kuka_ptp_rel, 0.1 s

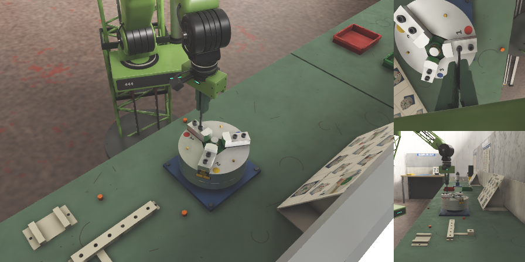R joints -8 20 107 0 53 65, 729 101 199, 0 0 -100, -83 -56 0, 5. Torso joints 567. Base. Camera 1393 -103 838, -67 19 -72, 25 97 2

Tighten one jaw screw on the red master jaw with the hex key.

PTP_REL {A1 0.03, A2 -0.03, A3 0.07, A4 0.03, A5 -0.02, A6 -8.79}
GRIP(0.0)
